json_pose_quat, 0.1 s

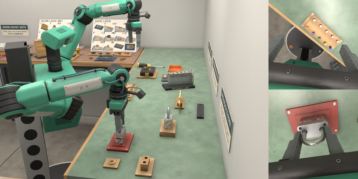R 228 -549 82, 0 1 -100, -53 -85 -1, 45. L 501 -6 272, 0 0 -100, 0 -100 0, 110. Base. Camera -50 -1465 615, 32 87 -37, 93 -36 -2
{"right": {"position": [0.228, -0.549, 0.082], "rotation": [0.004, -0.962, 0.274, -0.001], "gripper": 0.045}, "left": {"position": [0.501, -0.006, 0.272], "rotation": [0.001, -1.000, 0.000, 0.001], "gripper": 0.110}, "base": [0.000, 0.000, 0.000]}

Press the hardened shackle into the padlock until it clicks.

{"right": {"position": [0.228, -0.549, 0.078], "gripper": 0.035}}
